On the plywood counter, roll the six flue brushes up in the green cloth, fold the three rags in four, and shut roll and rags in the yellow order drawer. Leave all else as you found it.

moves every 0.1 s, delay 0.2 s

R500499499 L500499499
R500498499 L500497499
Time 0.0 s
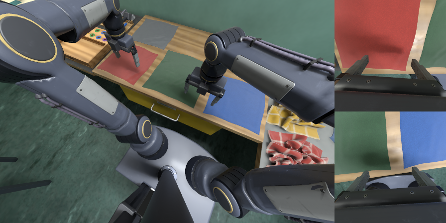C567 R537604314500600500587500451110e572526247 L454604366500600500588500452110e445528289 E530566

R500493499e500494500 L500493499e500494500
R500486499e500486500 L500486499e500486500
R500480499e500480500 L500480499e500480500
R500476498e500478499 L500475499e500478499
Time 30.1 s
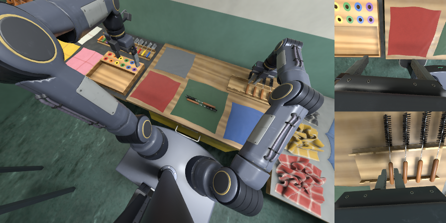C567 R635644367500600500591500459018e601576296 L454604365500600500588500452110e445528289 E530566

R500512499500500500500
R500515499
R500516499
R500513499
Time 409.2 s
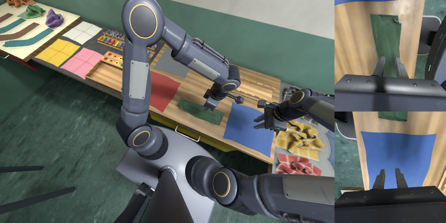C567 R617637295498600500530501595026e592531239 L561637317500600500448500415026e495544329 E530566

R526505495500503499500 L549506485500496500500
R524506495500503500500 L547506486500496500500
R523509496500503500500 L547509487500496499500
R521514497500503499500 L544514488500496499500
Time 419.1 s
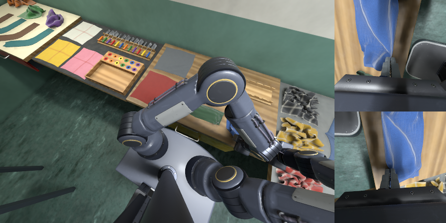C567 R627656268512595530538468587002e592531224 L595656281514594531463534414002e533553294 E530566

hold
R499498500501500500500
hold
hold
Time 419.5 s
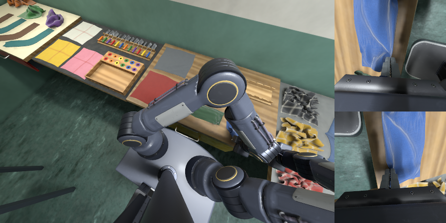C567 R626656267512595530538468587002e593532224 L594656280514594531462534414002e533553294 E530566

hold
R499499500500500499518 L499500500500500500518
hold
R499499499500500500500
hold
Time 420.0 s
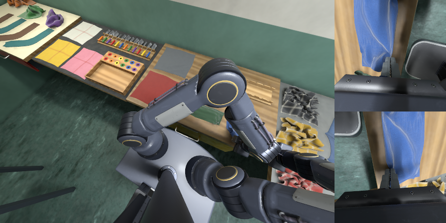C567 R626656267512594531538467586002e592531223 L594657281514594531462534414002e533553294 E530566

R499499500
hold
hold
hold
hold
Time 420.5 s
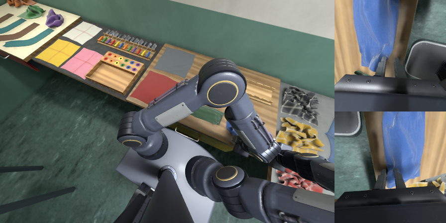C567 R627656267512594531538467586020e592532223 L594657281513594531462534414020e533553294 E530566

R498497499 L498496499
R498493498 L498493498
R497488496 L497489496
R498485496 L496486496
R500483499497500502500 L494483500497500501500
R502482501493500503500 L493481505493501503500
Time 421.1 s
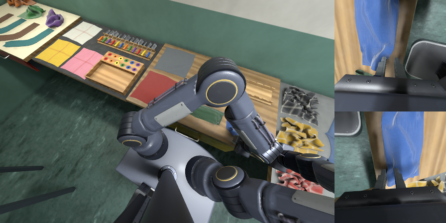C567 R626653266512594531538467586020e588530220 L594654280514594531463534414020e531551293 E530566

R505482503490500504500 L492481511490500504500
R507481505489500505500 L491482513489500505500
R507484505489500505500 L491484512490500505500
R506486504490500504500 L492486511491500504500
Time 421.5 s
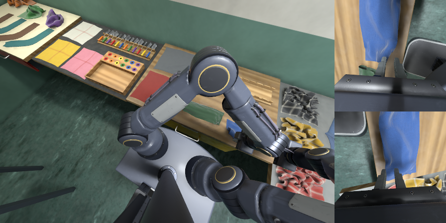C567 R628646267508597521539478589020e586529219 L591646282510597521461523411020e525549303 E530566

R504490503493500503500 L494490507493500503500
R502492502496500502500 L495493505496500502500
L497496502498500501500
R499498500
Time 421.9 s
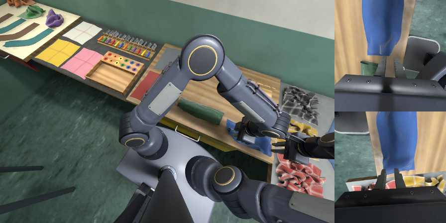C567 R631641268502600509540491591020e588530222 L589641286504599509460510409020e521548310 E530566

hold
hold
R502502502499501500525 L500502503499498500536
R505506505498501501500 L501505506498496501500
R508509507497502501500 L503509509498494501500
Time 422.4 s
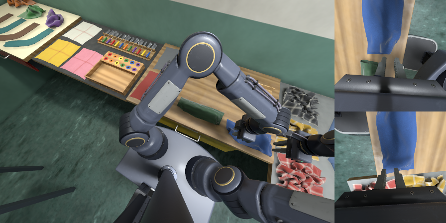C567 R631640269502600508540492591020e589530222 L588641287504600508460509409020e521548311 E530566

R510510508497503501500 L504511510498493501500
R512512509497503501500 L504513512497491501500
R513515511497504502500 L505515513496491501500
R512518509497503501500 L505518512496492501500
